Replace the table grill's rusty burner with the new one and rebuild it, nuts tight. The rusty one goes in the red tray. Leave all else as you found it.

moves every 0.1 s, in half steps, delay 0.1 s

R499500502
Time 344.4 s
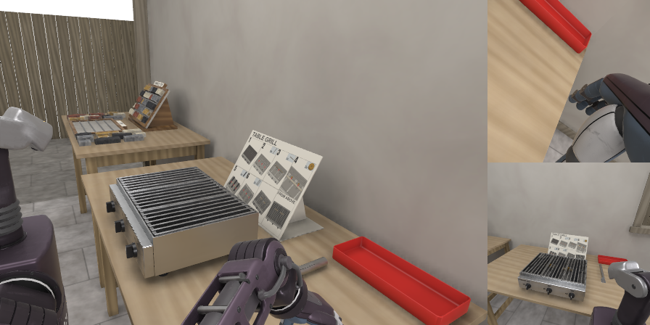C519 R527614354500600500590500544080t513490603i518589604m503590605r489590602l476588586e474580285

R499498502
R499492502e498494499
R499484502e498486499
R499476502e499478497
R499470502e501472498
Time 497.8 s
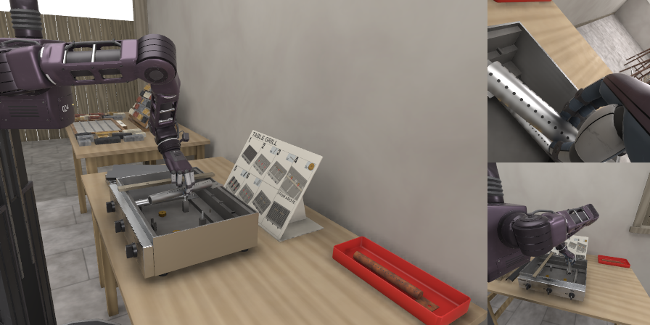C519 R458601476499600500564500424019t513523604i519555605m506555605r492534548l482533544e452511445

B481557467
B483553470
B485547473
B486542476
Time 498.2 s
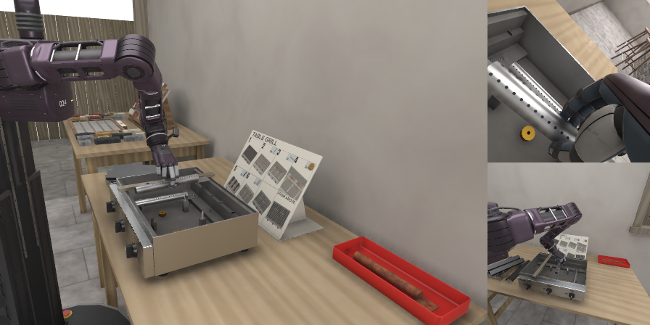C519 R446601489499600500557500418019t513523604i519555605m506555605r492534548l482533544e436511459

B487536480
B489530483
B492523487
B494517490
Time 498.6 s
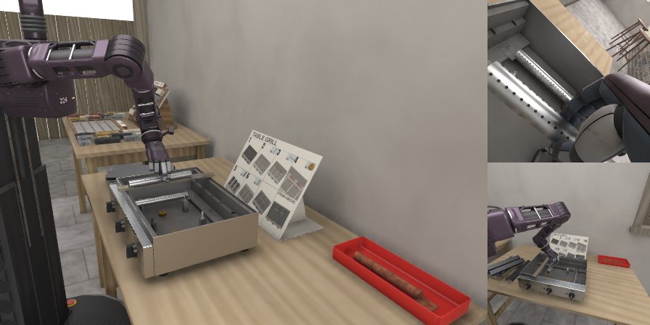C519 R439601498499600500552500414019t513523604i519555605m506555605r492534548l482533544e427511469

B497509495
hold
Rt501522492m499488495r500501499l500501499
hold
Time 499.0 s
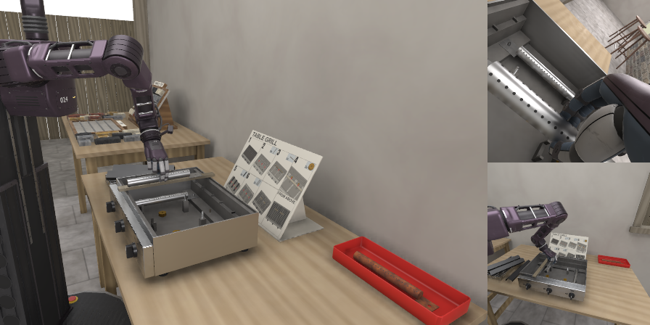C519 R438601499499600500551500414019t513523604i519555605m506555605r492535548l482533544e424511472

hold
hold
R526512500
R554528493
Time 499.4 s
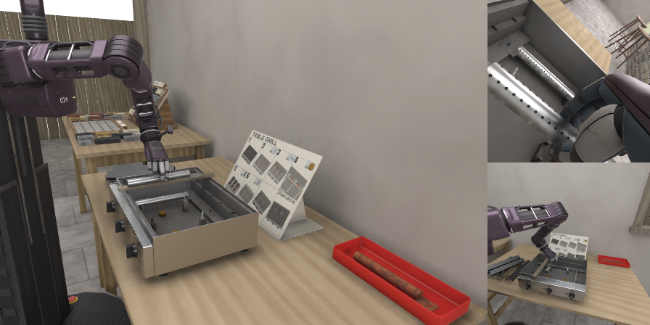C519 R439601499499600500551500414019t512523604i519555605m505555605r492535547l482534543e424511472

R557546491498500499500
R544556494499500497500
R522568499e502552520
R506570501e499560513
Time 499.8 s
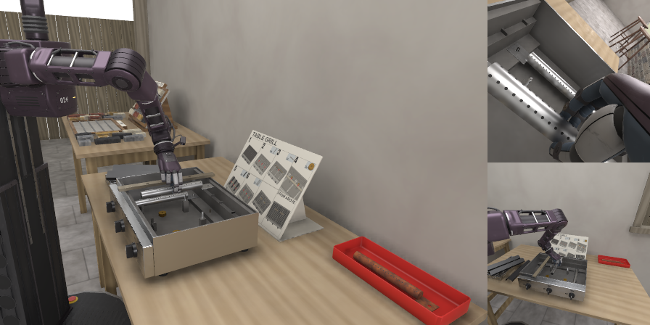C519 R449611497500600500550500414019t512523604i519555605m505555605r492535547l482534543e425518473

R498546503e497546501
Re498522499
R497500501
hold
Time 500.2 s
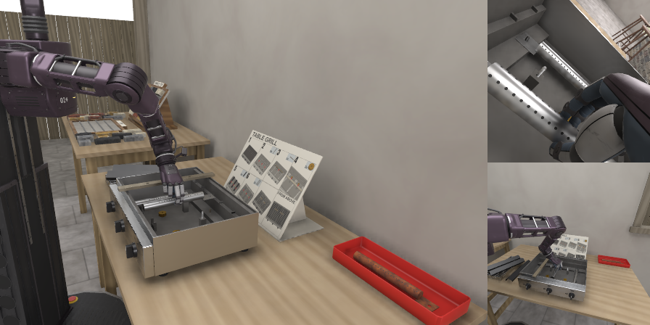C519 R450619497500600500550500414019t512523604i519555605m505555605r492535547l482534543e425527474

hold
hold
R500520500497502501500
R500542500
R499554502497502501500
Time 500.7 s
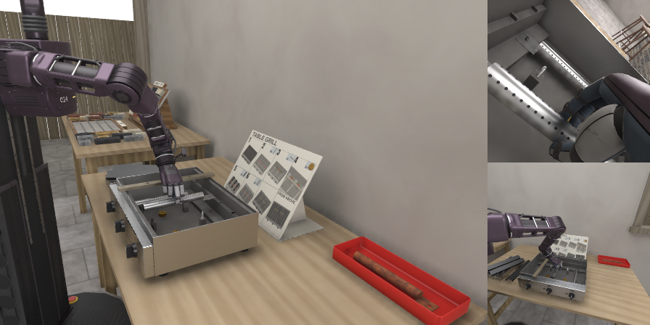C519 R450621497500600499550499413019t512523604i519555605m505555605r492535547l482534543e425528475

R499550502e490554501
R499540502
R498528499
hold
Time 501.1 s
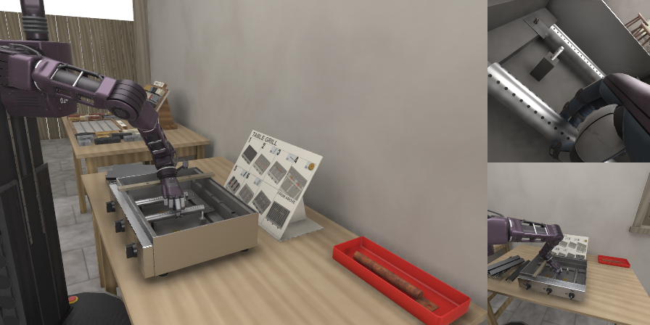C519 R450631497499600498549498413019t512523604i519555605m505555605r492535547l482534543e423539476

R496504502
hold
hold
hold
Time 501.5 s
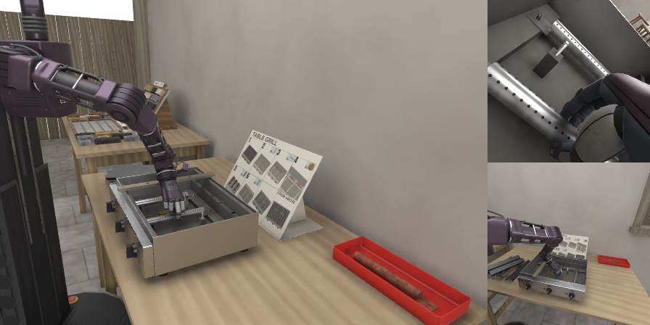C519 R450633497500600498549498413019t512523604i519555605m505555605r492535547l482534543e422540476

Rt501511497i500494499m500494498
Rt500499500i500499500m500499500
Rt500498500i500502500m500502500
Rt500496500i499504500m500504500
Rt500492500i500509500m500508500r500500501l500500501
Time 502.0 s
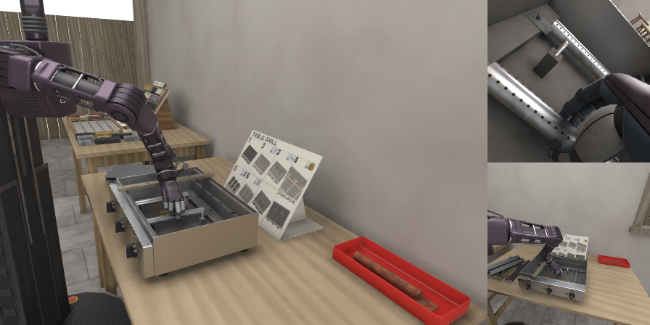C519 R450633497500600498549498413022t512521604i520556606m505557606r492535547l482534543e422540476

Rm500507500r500498503l500499504
Rt501496500i501504500r500499505
Rm500501500
R499474502r500500502l501499502
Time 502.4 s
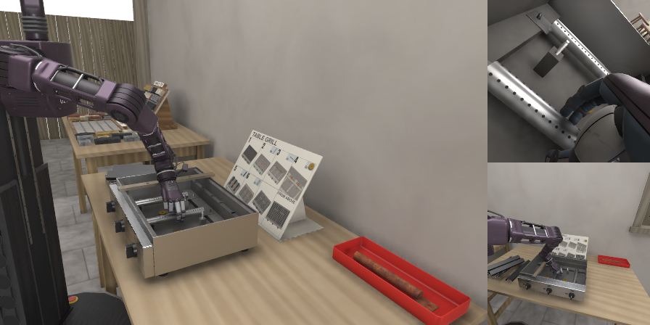C519 R450633497500600498549498413037t512514604i520565606m505564606r492534550l482533546e422540477

R499430502r500500502l501499502
R499394502l501499502e513418471
R498382499r500500502e510406476
R492388505499498502500r500500502l500500501e507402485
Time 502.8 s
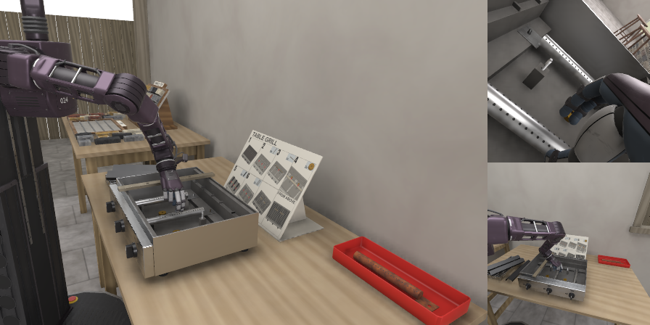C519 R450621497500600498549498413037t513514604i520564606m505564606r492534553l482532548e424531473

R485398512499494502500e501406498
R474422519499486502500e498424503
R464454525500474500500l500501501e497450505
R454482528502464501500e497472508
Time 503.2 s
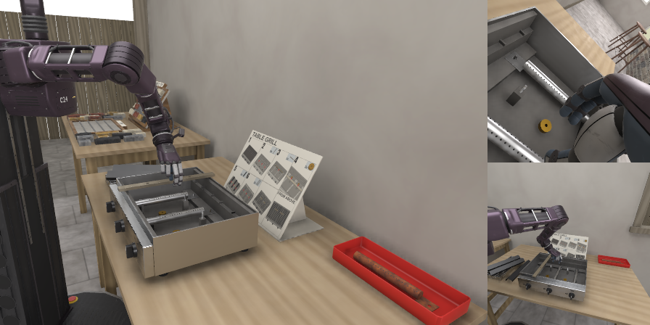C519 R447601499500600498554498416037t513514604i520564606m505564606r492534555l482532549e425513471

R451494533502460501500e499486509
R450496535500460500500e500492514
R447498536500460500500e501496522
R447498536500460500500
